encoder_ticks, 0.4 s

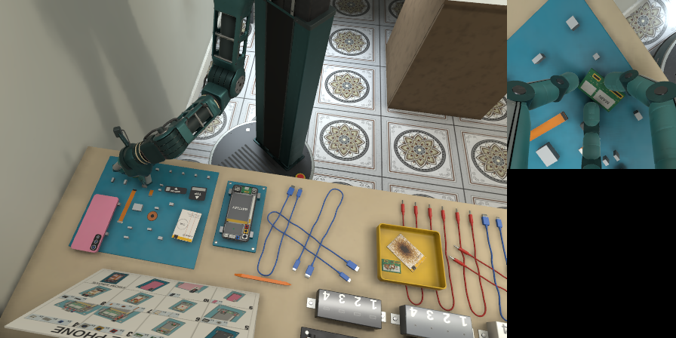R joints -19 10 92 -53 -71 -133, 514 0 24, 16 -38 -91, -84 43 -33, 32, tips 0 -24 153, 21 12 153, -21 12 152. Torso joints 650. Base. Camera 546 582 860, -31 -37 -88, -75 67 -1
1829,2164,3093,1445,1240,534,32,0,-24,153,21,12,153,-21,12,152,650,0,0,2048

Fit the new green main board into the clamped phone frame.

1829,2165,3091,1444,1240,534,21,0,-18,153,16,9,153,-16,10,152,650,0,0,2048
